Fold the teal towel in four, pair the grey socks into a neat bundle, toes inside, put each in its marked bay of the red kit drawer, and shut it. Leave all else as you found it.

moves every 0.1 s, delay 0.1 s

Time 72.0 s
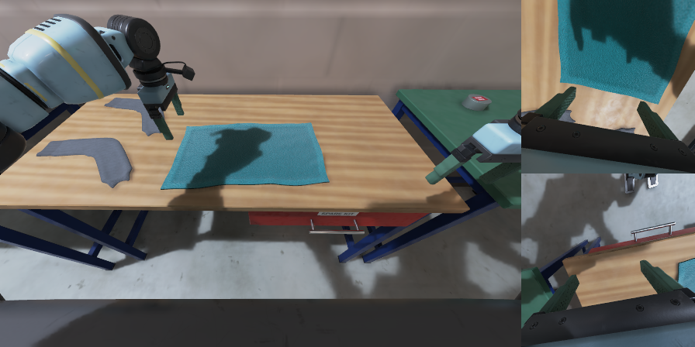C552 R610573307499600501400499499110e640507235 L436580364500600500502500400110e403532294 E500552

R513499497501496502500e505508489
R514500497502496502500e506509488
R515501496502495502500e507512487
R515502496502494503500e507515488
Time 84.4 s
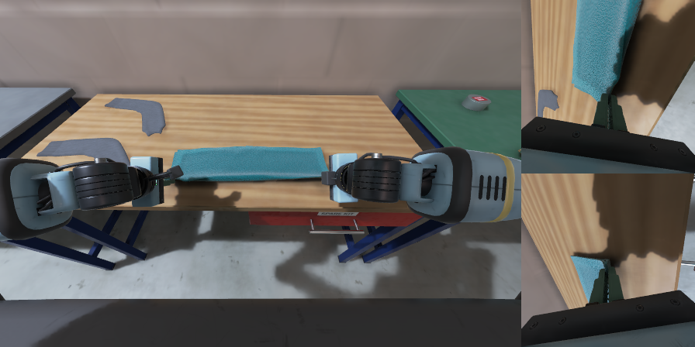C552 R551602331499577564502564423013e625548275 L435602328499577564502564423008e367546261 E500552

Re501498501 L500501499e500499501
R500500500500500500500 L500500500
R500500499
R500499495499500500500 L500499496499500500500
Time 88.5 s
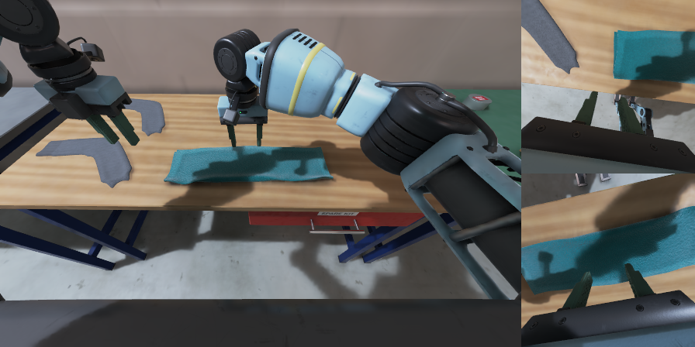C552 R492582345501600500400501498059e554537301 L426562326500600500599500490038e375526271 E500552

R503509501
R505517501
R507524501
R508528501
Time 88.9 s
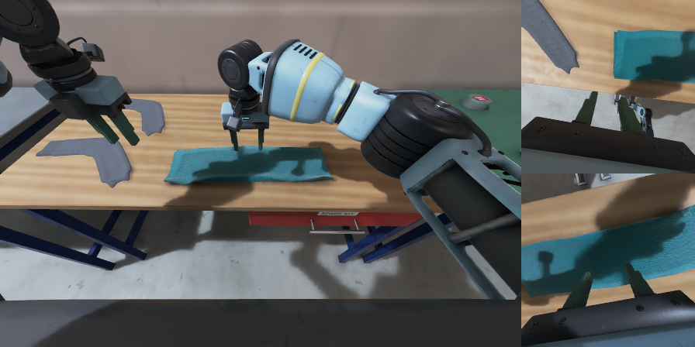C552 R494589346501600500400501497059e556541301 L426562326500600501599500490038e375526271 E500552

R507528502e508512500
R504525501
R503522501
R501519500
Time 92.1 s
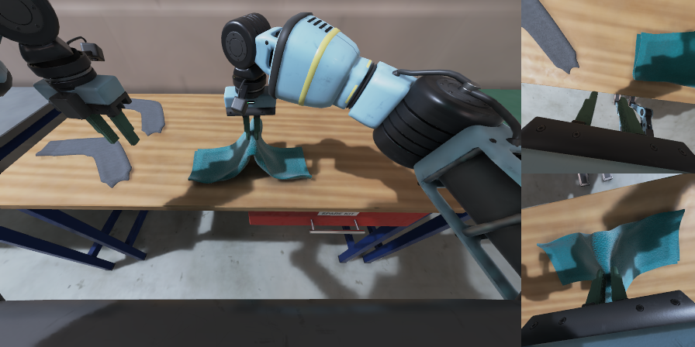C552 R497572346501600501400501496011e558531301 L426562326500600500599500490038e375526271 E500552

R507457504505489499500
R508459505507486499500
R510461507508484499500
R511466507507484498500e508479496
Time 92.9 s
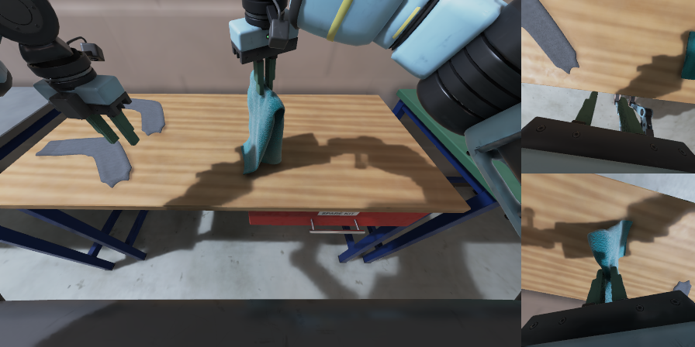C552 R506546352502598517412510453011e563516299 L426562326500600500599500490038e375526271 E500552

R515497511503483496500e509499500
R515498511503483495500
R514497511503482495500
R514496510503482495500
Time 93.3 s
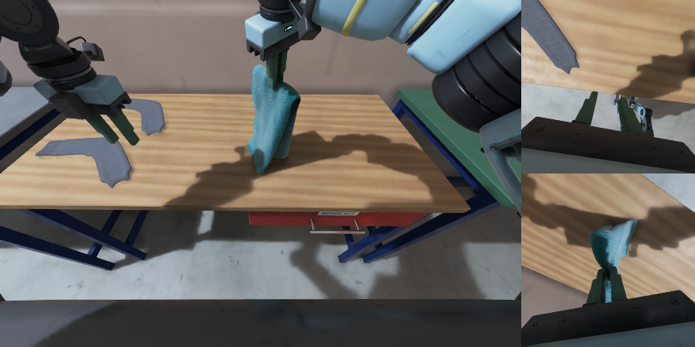C552 R513544358504597523431519430010e567515298 L426562326500600500599500490038e375526271 E500552

R515496510503483496500
R514497511502483496500
R514497511502482495500
R514497511503482495500
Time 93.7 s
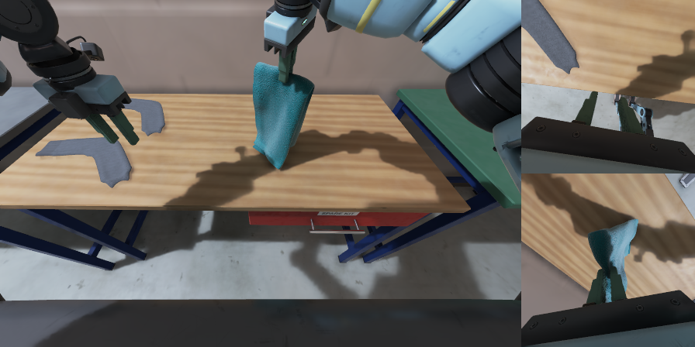C552 R519543362504596526450524417010e570515298 L426562326500600501599500490038e375526271 E500552

R514497511503483495500
R514497510503483496500
R514496510503482496500
R514496511503482495500e511497497
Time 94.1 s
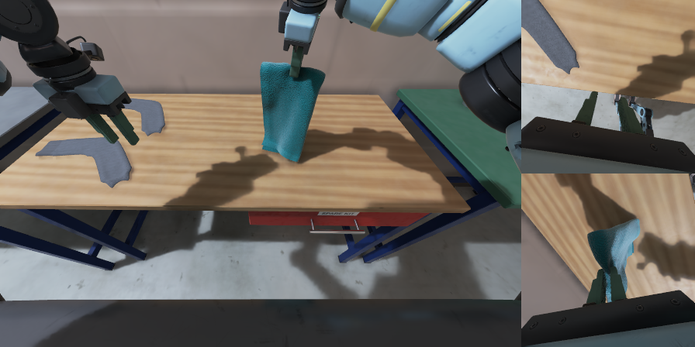C552 R525542366502595531474531408010e575515298 L426562326500600501599500490038e375526271 E500552

R514497511502483495500
R512497509502485496500
R509498507502489497500
R506498504502493498500
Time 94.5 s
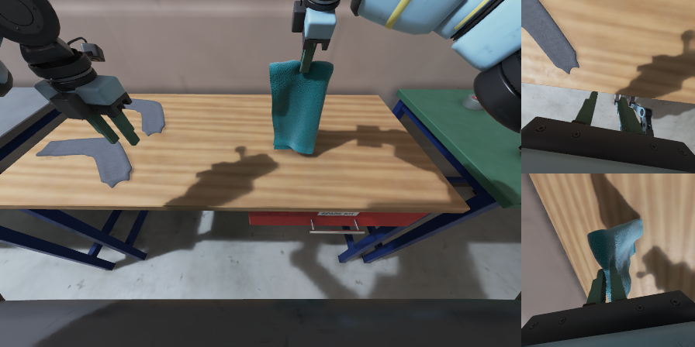C552 R530541370501594534497534406010e578515297 L426562326500600500599500490038e375526271 E500552

R502499502501496499500
hold
R500500500
hold
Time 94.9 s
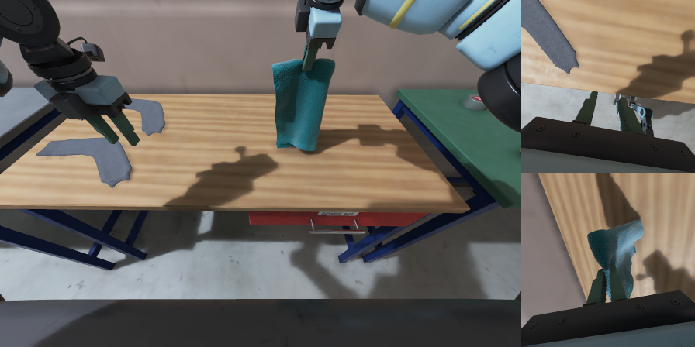C552 R531541371500594535500535406009e579515297 L426562326500600500599500490038e375526271 E500552

hold
R500503495
R500508489
R501514479499500500500
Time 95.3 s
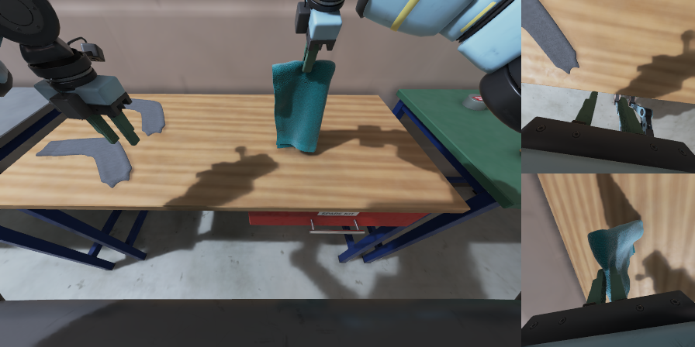C552 R531542369501593536500536407009e581516297 L426562326500600500599500490038e375526271 E500552

R500520471
R500524466e527511495
R500525465e527510493
R501526465500500500500
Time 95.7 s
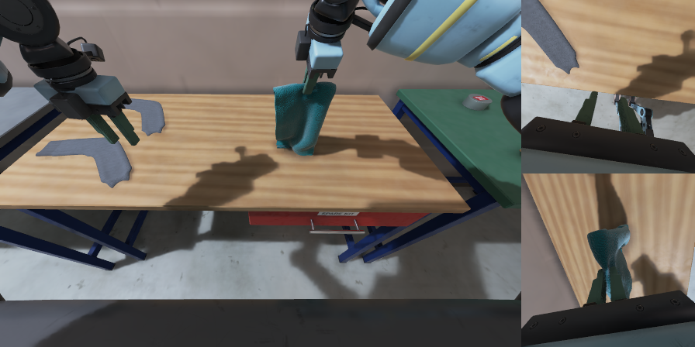C552 R531551355500594535500535406009e592521295 L426562326500600500599500490038e375526271 E500552

R500527466501500500500
R500528468502500500500
R500529469502500500500
R500528469502500501500
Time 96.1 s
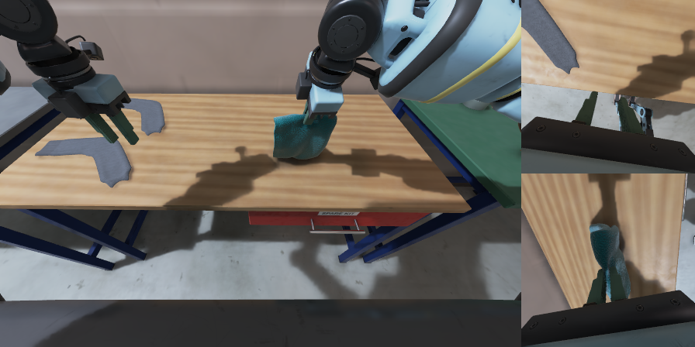C552 R531563341501592538500538408009e601527292 L426562326500600501599500490038e375526271 E500552

R500528469503499500500
R501529469503499500500
R500529470503500500500e509512496
R500527472502500500500e506510497
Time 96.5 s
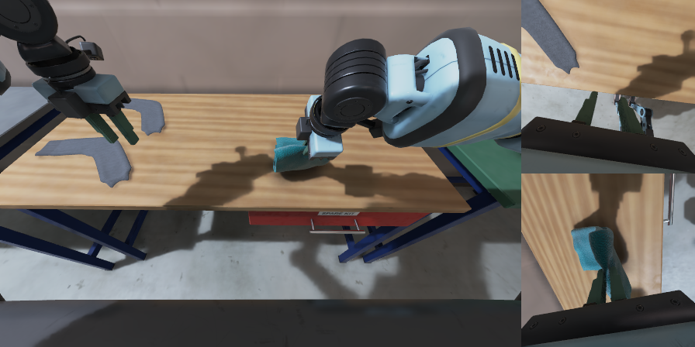C552 R531576328500590543500543410009e606533290 L426562326500600500599500490038e375526271 E500552

R500526473501500500500e504512498
R500525474e502513499
R500525475e503512499
R500524476
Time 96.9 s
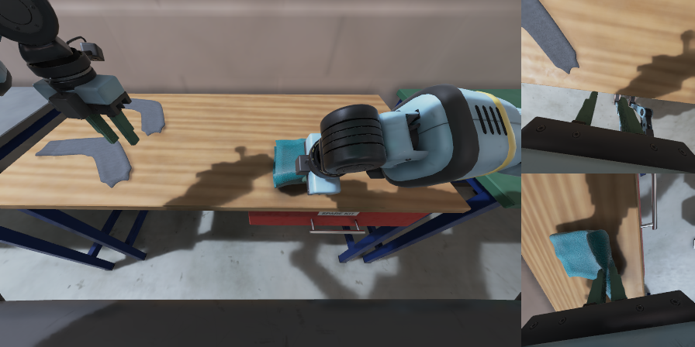C552 R531587316500590544500544410009e608538290 L426562326500600500599500490038e375526271 E500552

R500523476
R500523477
R500521479
R501516484
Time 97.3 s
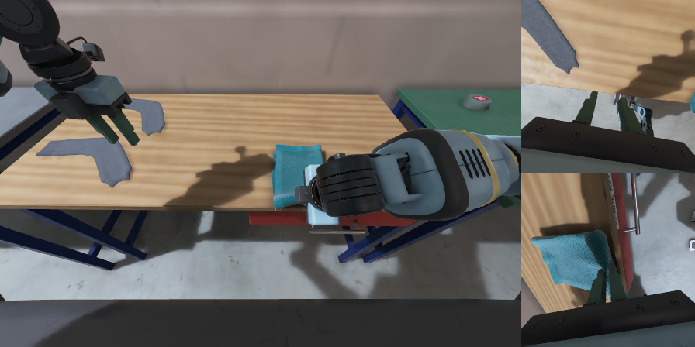C552 R531597307500590544500544410009e607545290 L426562326500600500599500490038e375526271 E500552

R500510489500500500526
hold
hold
hold
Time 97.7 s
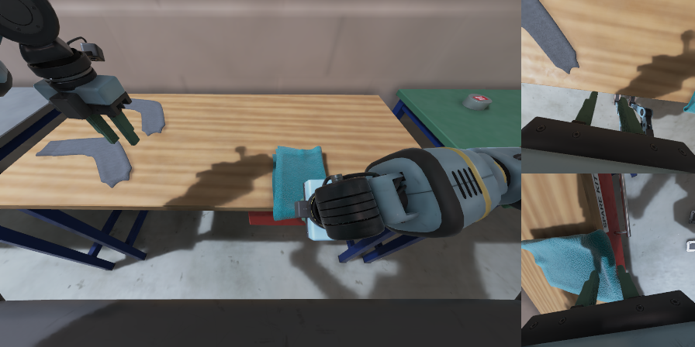C552 R531600304500590544500544410035e607547290 L426562326500600500599500490038e375526271 E500552

R500499500
R500496498
R501491497
R500482497498500500500
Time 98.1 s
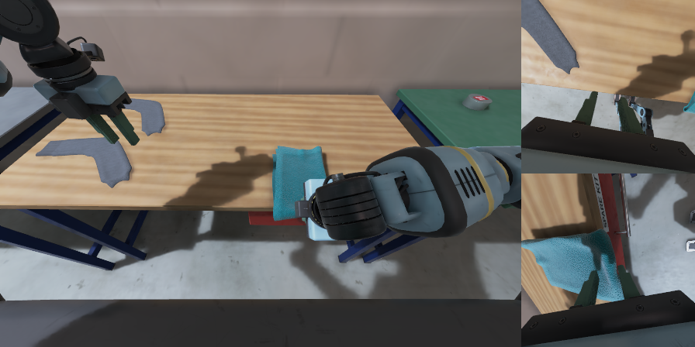C552 R531598303500590544500544410035e607546290 L426562326500600500599500490038e375526271 E500552

R501472498495500500500
R502465503492500500500
R506462508490499499500
R515466513489497499500e515478490
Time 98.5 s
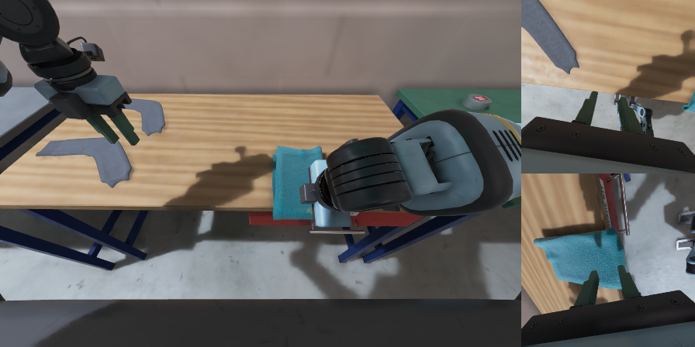C552 R533582305500595532501532405035e609537289 L426562326500600500599500490038e375526271 E500552

R525473516490495499500e525483483
R534479518491493499500
R540482519492491499500
R541485519492491498500 L500501500499500500500
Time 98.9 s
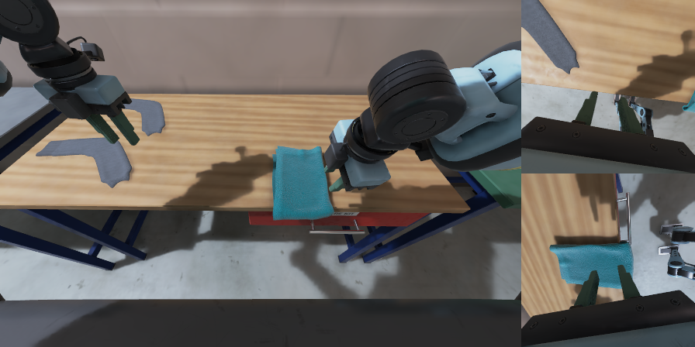C552 R546574311499598520511520403035e620533280 L426562326500600501599500490038e375526271 E500552

R541484520493491498504 L500500500
R541484520493491498500
R541484520493492498500
R539485519493492498500
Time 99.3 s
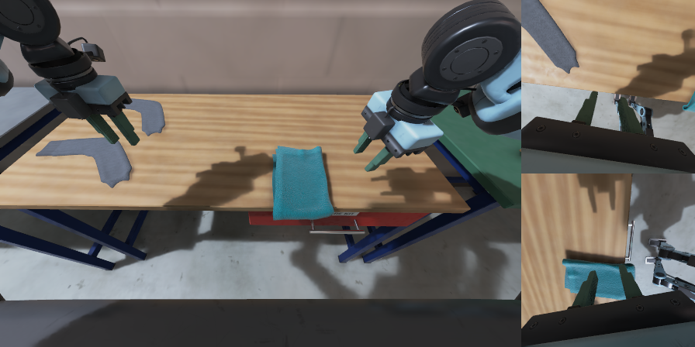C552 R564567320499600509524509403039e626532274 L426562326500600500599500490038e375526271 E500552

R536486517493492499500
R526490512495495499500e503493497
R516494508497497499500
R507497504
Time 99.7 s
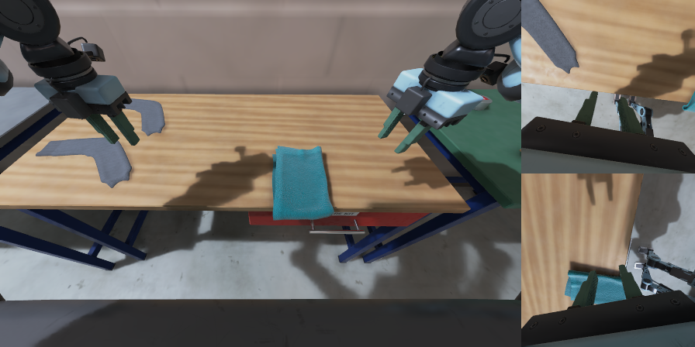C552 R576562325499600500532500405039e627529272 L426562326500600500599500490038e375526271 E500552

R502499501
hold
hold
B501501500
B502503500
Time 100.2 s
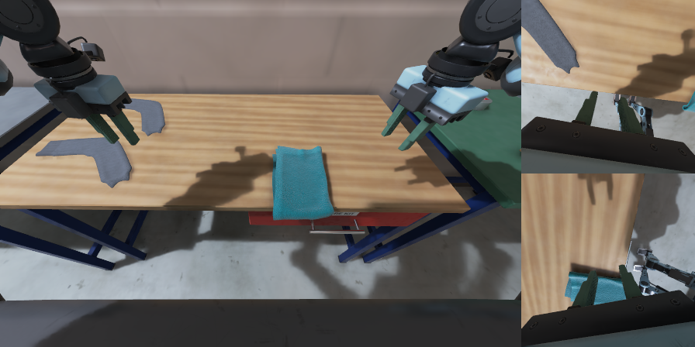C551 R576562325500600500532500405039e627529272 L426562326500600500599500490038e375526271 E500552

B503506500
B504509500
B506512500
B508515500
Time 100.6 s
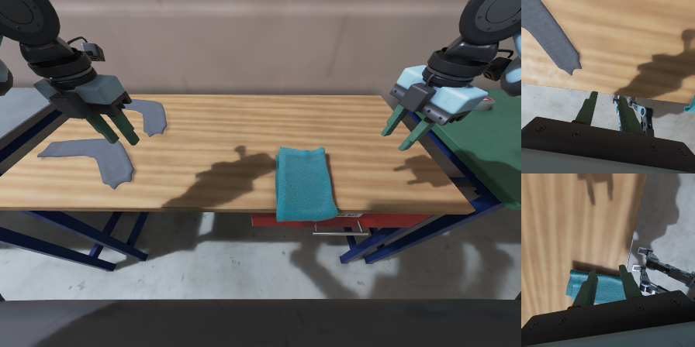C551 R576562325500600500532501405039e627529273 L426562326500600500599500490038e375526272 E500552

B510517500
B511520500
B513522500
B514524500
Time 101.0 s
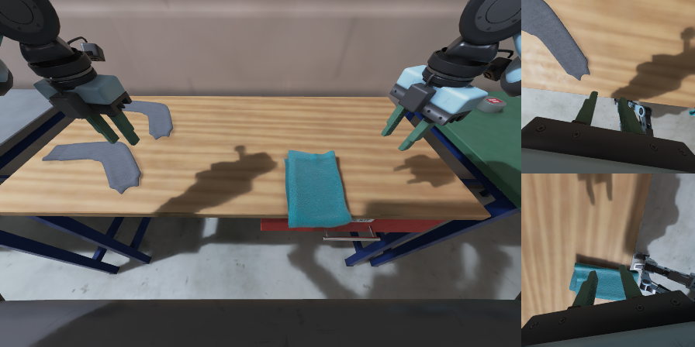C551 R576562325500600500532500405039e629529272 L426562326500600500599500490038e376526271 E500552

B515527500
B516530500
B517532500
B518533501
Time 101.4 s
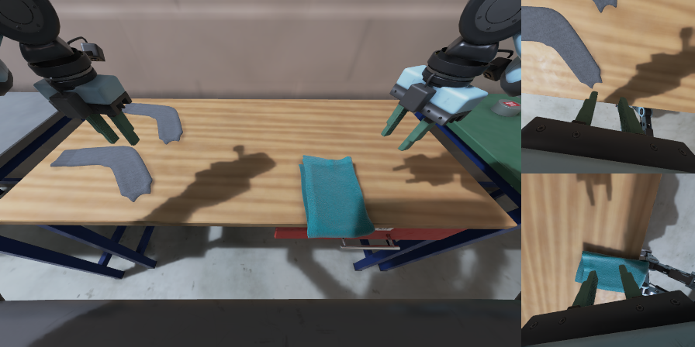C552 R576562325500600500532500405039e627529272 L426562326500600500599500490038e375526271 E500552

B519534501
B520535500
B521537500
B521539500
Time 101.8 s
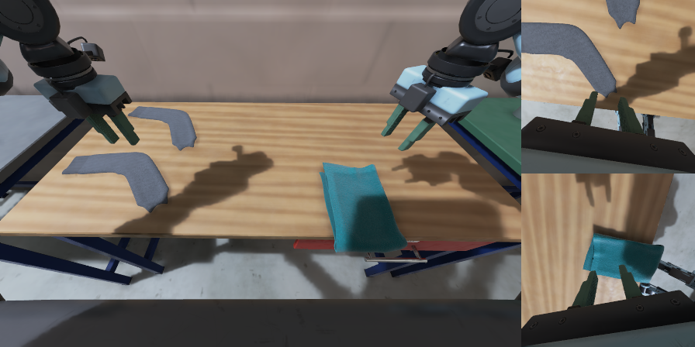C552 R576562325500600500532500405039e627529272 L426562326500600500599500490038e375526271 E500552

B522539500
B522539500
B522539501
B522540501
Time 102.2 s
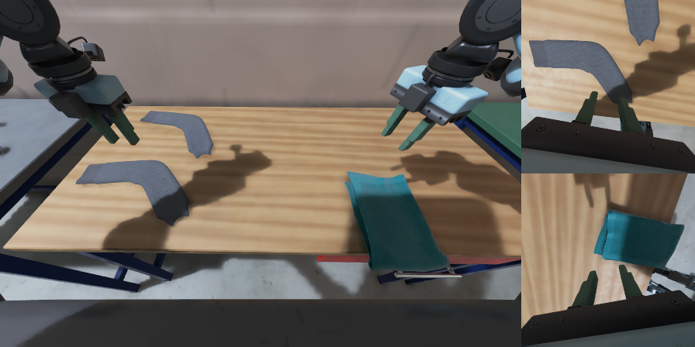C552 R576562325500600500532500405039e627529272 L426562326500600500599500490038e375526271 E500552

B522540500
B521539500
B521539500
B521538501
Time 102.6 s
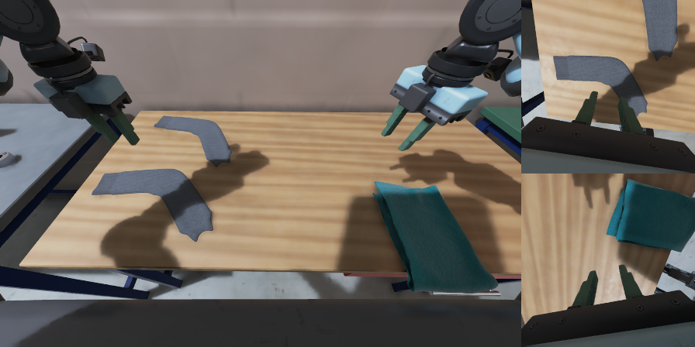C552 R576562325500600500532500405039e627529272 L426562326500600500599500490038e375526271 E500552

B521537500
B520535500
B519534500
B518532501
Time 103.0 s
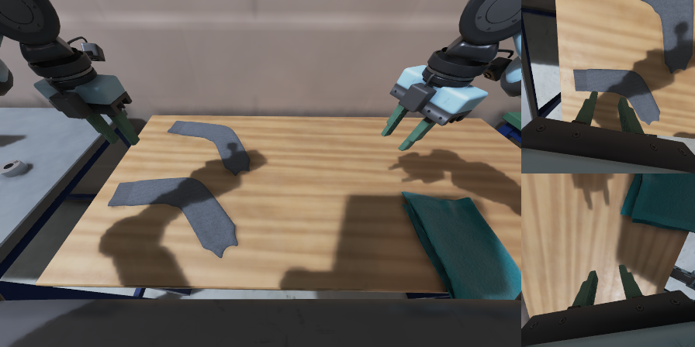C552 R576562325500600500532500405039e627529272 L426562326500600500599500490038e375526271 E500552

B517531500
B516529500
B515527500
B513524501
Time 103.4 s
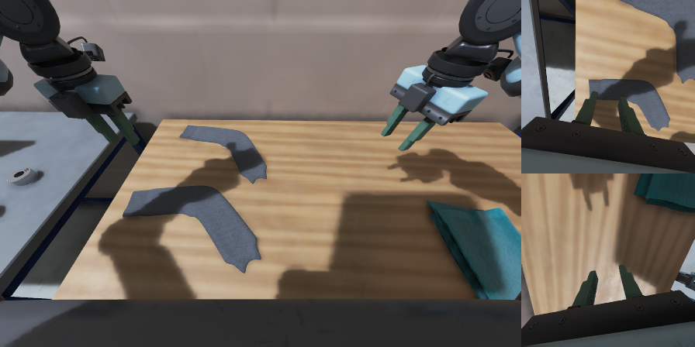C552 R576562325500600500532500405039e629529271 L426562326500600500599500490038e377526271 E500552

B512521500
B510519500
B509517500
B508514500
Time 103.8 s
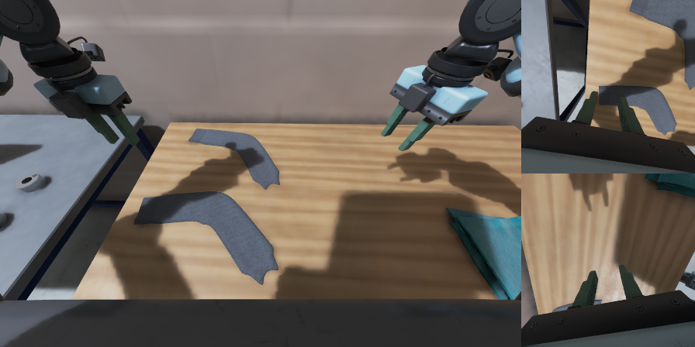C552 R576562325500600500532500405039e627529272 L426562326500600500599500490038e375526271 E500552

B506511500
B504508500
B503505500
hold
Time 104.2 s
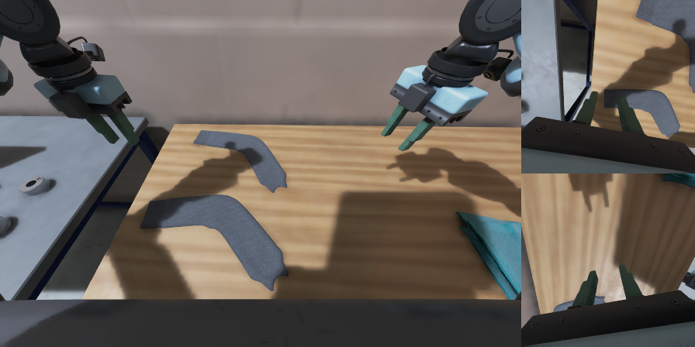C552 R576562325500600500532500405039e628529272 L426562326500600500599500490038e375526271 E500552

hold
hold
hold
hold
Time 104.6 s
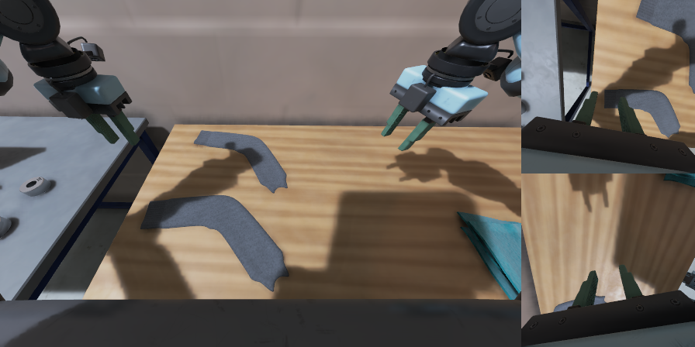C552 R576562325500600500532500405039e627529272 L426562326500600500599500490038e375526271 E500552

hold
hold
R494502500 L502502505
R486505501 L505505511501501500500
R475510503500499500500 L510510522502501500500
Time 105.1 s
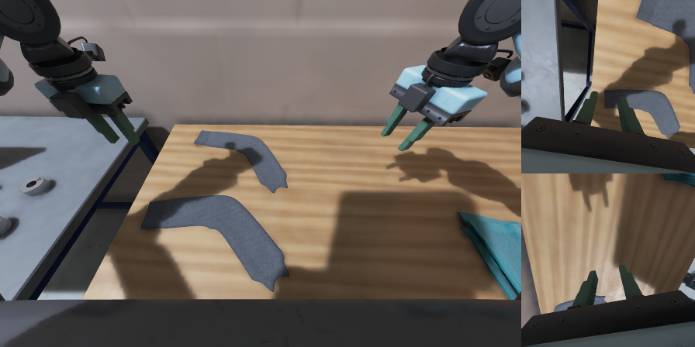C551 R573563326500600500532500405039e626530274 L427563328500600500599500489038e376527273 E500552

R465515504500498500500 L514514531504501499500
R458517505500498500500 L516517536504502499500
R455518505e474503523 L517518538504502499500
R454518505500498500500e471503523 L518518540505502499500
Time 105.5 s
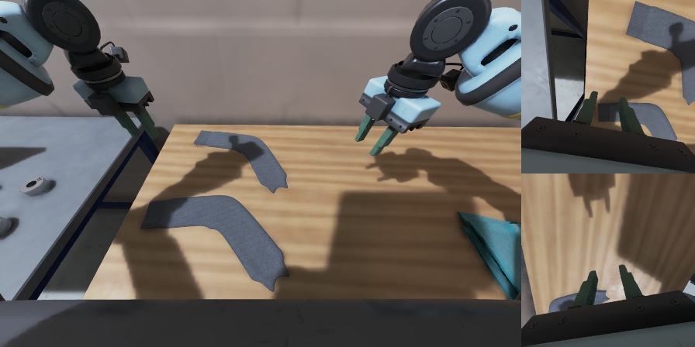C552 R556570328500600500534500406039e617532283 L434570343501600505599500487038e385529281 E500552

R454517504e468504523 L518517540505502499500
R453518504500498501500e468507521 L518517540505502499500
R454519504e466508520 L518518540505502500500
R454518505500498500500e464507518 L518518540505502500500e530505517
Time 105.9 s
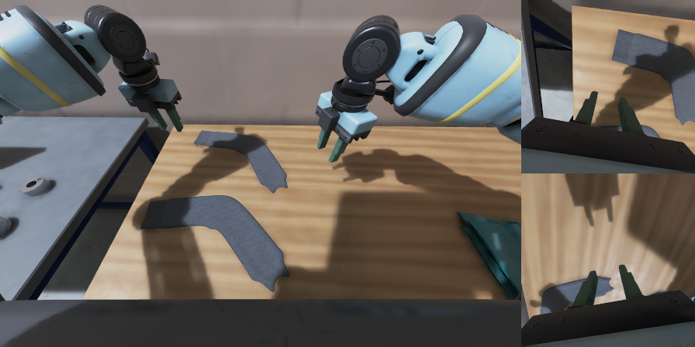C552 R538577329500600500537500407039e602534292 L441577357502599511599500484038e397532290 E500552

R455517505500498500496e461506517 L518517539505502499500
R456517505e463506514 L516516538505501499500
R460516503500499500500 L515516535504501499500
R471511503 L512511526503501500500
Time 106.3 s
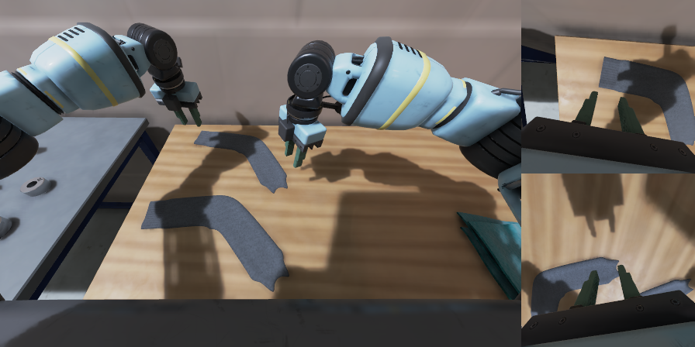C552 R519584331500600500539499408035e586537299 L448584374503599517598500482038e411535297 E500552

R482506502501499501500 L507506516503501500500
R492503501 L503502507
L501500502
hold
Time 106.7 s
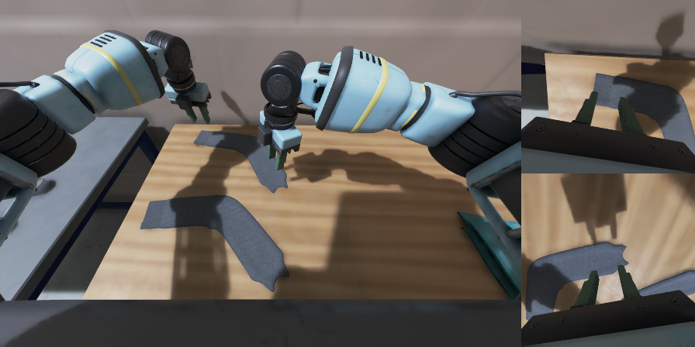C552 R512587332500600500540500408035e582538300 L451587380504598520598500481038e416536299 E500552

hold
R501504500 L500504500
R501510500 L500509500
R500518500 L500518500
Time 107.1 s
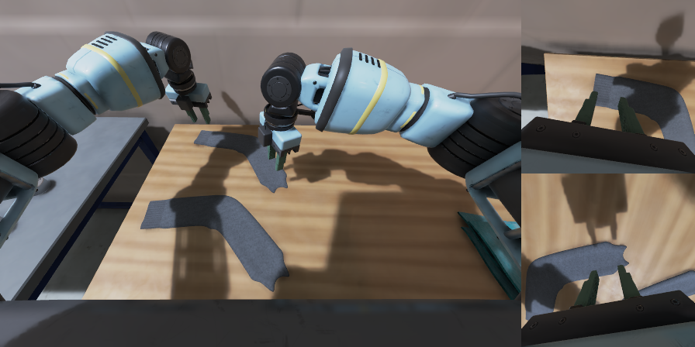C552 R512589332500600500540500408035e582539300 L451588380504598520598500481038e416537299 E500552

R500523500 L500524501
R500526500 L500526500
R500525500 L500524500
R500521500 L500521500
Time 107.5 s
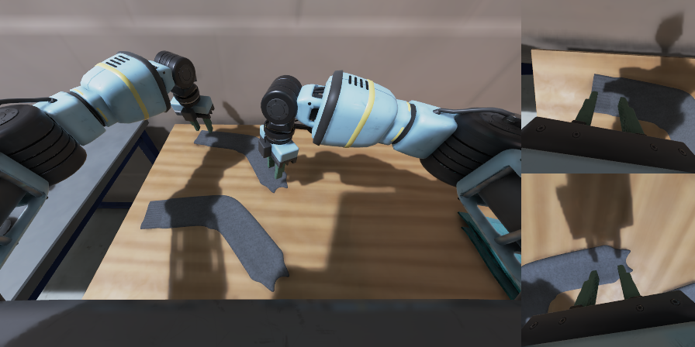C552 R512599332500600500540500408035e582545299 L450599380504598520598500481038e416543299 E500552

R500516500e498506500 L500517500
R500511500e499502500 L500512500
R500507500 L500507500
L501503500
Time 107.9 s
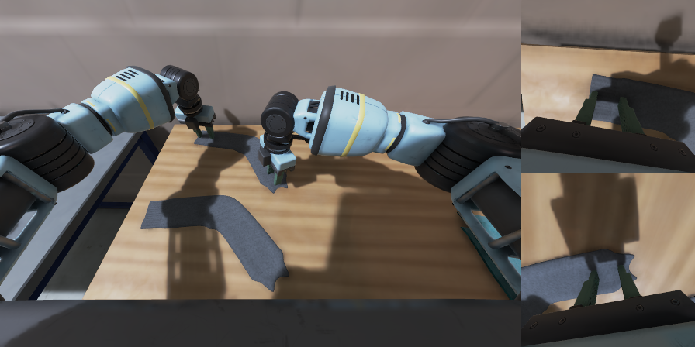C552 R512605332500600500540500408035e582547299 L450605380504598520598500481038e417546299 E500552

R500502500
L500502500500500500494
hold
L501502500
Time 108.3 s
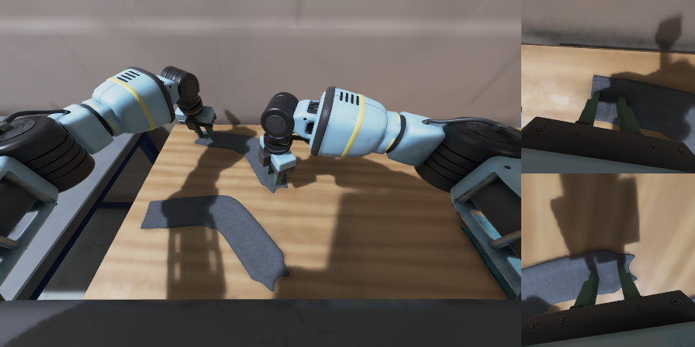C551 R512605332500600501540501408035e582547300 L450605380503598520598500481032e417546299 E500552

R500502501
R500502501499499500490 L501502500499500500492
R499502501
R499502502500500500490 L502502500500500499492
R499502503500501500490 L503501500
